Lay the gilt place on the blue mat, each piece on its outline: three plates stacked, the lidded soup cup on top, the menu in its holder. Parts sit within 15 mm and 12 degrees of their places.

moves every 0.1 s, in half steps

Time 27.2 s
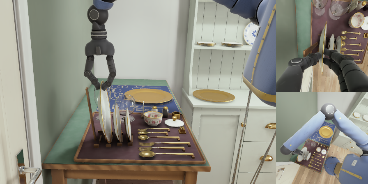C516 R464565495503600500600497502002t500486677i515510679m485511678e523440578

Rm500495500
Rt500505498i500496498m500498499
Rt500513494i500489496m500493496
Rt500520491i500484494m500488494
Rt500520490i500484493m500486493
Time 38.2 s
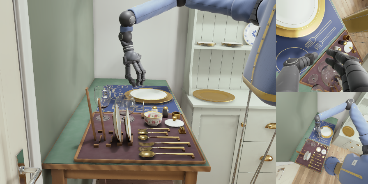C516 R499588594525593474565464433023t500476677i515522678m485522678e564467670

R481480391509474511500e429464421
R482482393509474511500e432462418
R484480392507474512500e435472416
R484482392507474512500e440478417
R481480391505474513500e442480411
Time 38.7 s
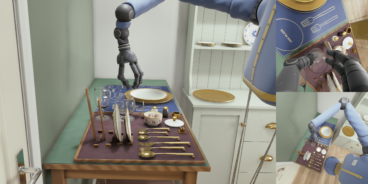C516 R493584565520597488583476450023t500476677i515522678m485522678e545457648

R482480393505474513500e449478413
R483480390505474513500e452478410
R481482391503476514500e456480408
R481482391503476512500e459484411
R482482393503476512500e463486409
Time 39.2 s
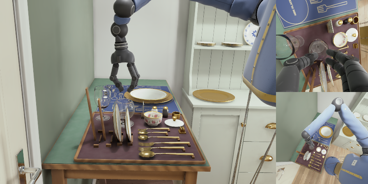C516 R486579536511599497595489470023t500476677i515522678m485522678e532451622

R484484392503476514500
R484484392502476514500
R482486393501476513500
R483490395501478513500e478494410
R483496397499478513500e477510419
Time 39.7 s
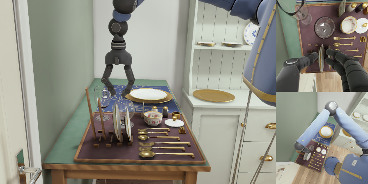C516 R480576508500600501600500492023t500476677i515522678m485522678e524447597

R489504420499484509500e481522443
R493512447499490507500
R498510475500494504500
R501502493
hold
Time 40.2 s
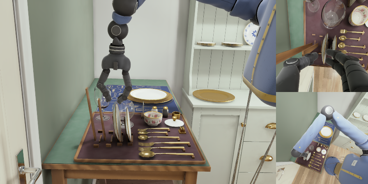C516 R477578495495600501600505502023t500476677i515522678m485522678e521450587

R502498499498500501500
R501498497
R503498497
R503500497t500505500i500496500m500496500
R507518495i500495500
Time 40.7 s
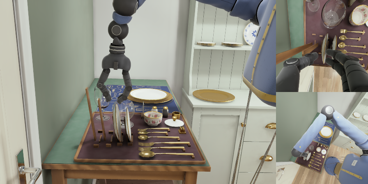C516 R477578495495600500600505502022t500477677i515521678m485521678e521450588

R508536494t500506500m500495500
R508540494t500506500i500495500m500495500
R505532496t500505500i500495500m500495500
R503522497t500505500i500495500m500495500
R504512498t500505500i500495500m500495500
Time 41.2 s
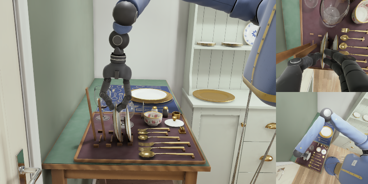C516 R478587495495600500600505502006t500486677i515514678m485514678e519456587

Rt500501500i500495500m500495500
R503498497t500499500i500495500m500495500
Rt500503499i500499500m500499500
Rt500509496i500497498m500497498
Rt500514494i500495497m500495497
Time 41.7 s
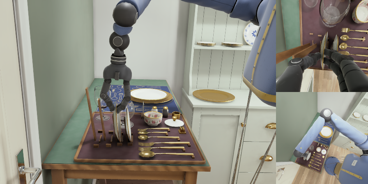C516 R478588495495600500600505502001t500487677i515511678m485511678e519457587

Rt500513494i500492496m500492496
hold
hold
R499480498
R497460497
R494438496
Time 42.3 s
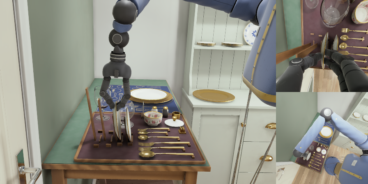C516 R478584495494600500600506502000t500489676i515511678m485511678e520454587

R495428498e512458497
R493432499e511460495
R497452497e507476495
R497474497
hold
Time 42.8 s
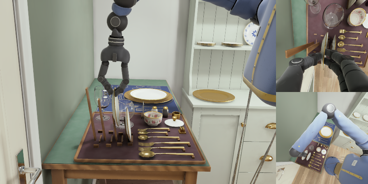C516 R476570495494600500600506502000t500489676i515511678m485511678e523445588

hold
hold
hold
R501482508501506497500
R500464522502512495500
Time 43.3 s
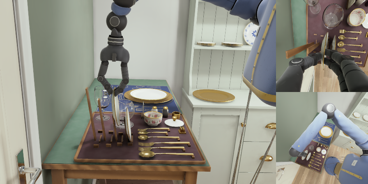C516 R476569496495600500600505500000t500489676i515511678m485511678e523445588

R500448543501520491500
R505440565499526487500
R514442585498530486500e529466566
R522454595498532484500e537458569
R523464599497534482500e535476581
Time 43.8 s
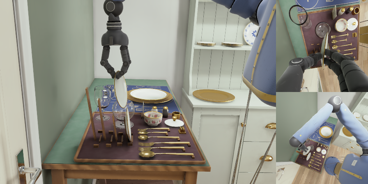C516 R478556515506600498597494476000t500489676i515511678m485511678e530437604

R518472601497534482500e530502589
R506476599495534483500e528516590
R497478598493534483500e534500577
R489476600493536483500e540484566
R486474597494534485500e537496563
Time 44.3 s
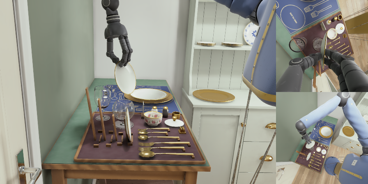C516 R480550543519597487582477447000t500489676i515511678m485511678e541435627

R483474596492534486500e532516567
R479476595490534487500t500510496i500491496e530524568
R475480597488534487500e530524563
R474484595489534489500
R475492592489534489500
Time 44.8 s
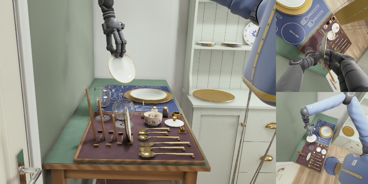C516 R474545569523593470558462428000t500489676i515511678m485511678e551440646

R477508592487534490500
R478532587487534490500
R481554579486534493500
R487576562487534495500e525586561
R490592545485534495500e530594561
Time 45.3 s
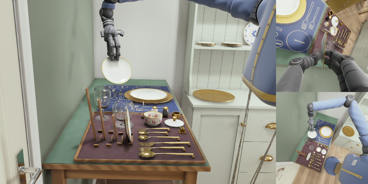C516 R468556592518586452530449419000t500489676i515511678m485511678e559457663

R494600528485534495500e530602557
R500604515486534497500e536606556
R502602506485532500500e538604551
R504590500486528502500e539596542
R505570496490518502500e526580522
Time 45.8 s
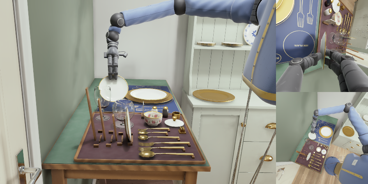C516 R467583597505578438504437422000t500489676i515511678m485511678e569482676

R505552496496510502500e511558511
R502534504498506501500
R500528515496502502500
R501532534494500502500m500490496
R501542554494500500500
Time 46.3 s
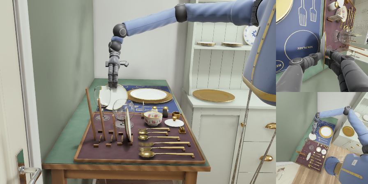C516 R467595601501576435501435424000t500489676i515511678m485511678e572492679

R499556561494500500500
R500570558494500500500
R502568540494500500500
R501554523
R503538512
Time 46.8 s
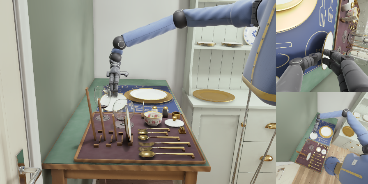C516 R467612615502572430501430428000t500488677i515510677m485510677e571501677

R504526505
R503512501
Ri500493497m500493497
hold
hold
Rt500506498i500496499m500496499
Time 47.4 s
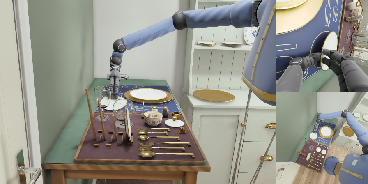C516 R467616616501572430501430428000t500488677i515510677m485510677e570503677

R503498497500498500500t500499500i500499500m500499500
Rt500499500i500502500m500502500
Rt500498500i500503500m500503500
R501496497t500497499i500504500m500505500
R501496502t500492499i500509500m500508500
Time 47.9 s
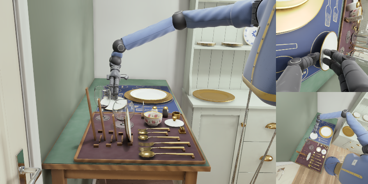C516 R467616616502572430502430428007t500483677i515513677m485513677e570503676

R502496514t500490499i500509501m500509501e491496493
R501492530500502500500t500491499e492490497
R500476530t500494499e497488499
R502458525i500502500m500502500
R503442514504494500500t500502500
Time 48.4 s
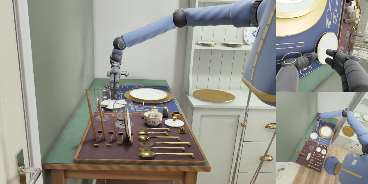C516 R467611623501572430501430428026t500472676i515521678m485521678e571499678

R502426504509488501500t500504500m500501500
R502410484513478501500
R507402465515472500500
R510406440518468501500
R516422422519466503500e447418444
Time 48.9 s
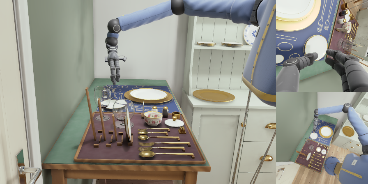C516 R468589615514580442519440422023t500476676i515522678m485522678e565480673

R519440404517464504500e444426439
R522454396518466506500e449438439
R522470391518466506500e447452435
R521476394516466507500e449456434
R520482392516466508500
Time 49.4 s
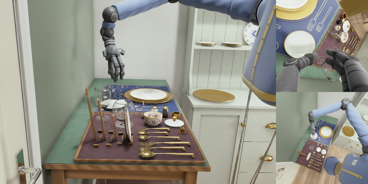C516 R473580588524589461547455424023t500476676i515522678m485522678e553463658

R521486394515466511500
R521490394513466512500
R521488394513468512500
R523488393512468513500e457466422
R521490394512466513500
